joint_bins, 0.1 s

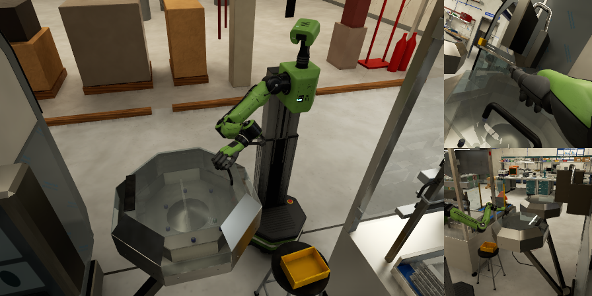R joints 21 55 111 -94 68, 523 -536 1272, 34 -35 -87, 32 -83 46, 0, tips 64 96 80, 22 69 98, 4 71 104, -12 66 99. Torso joints 885. Camera 1379 -743 2072, -78 18 -61, 22 97 0

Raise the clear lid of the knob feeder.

125 128 127 131 130 0 127 128 128 128 128 128 128 128 128 128 128 128 128
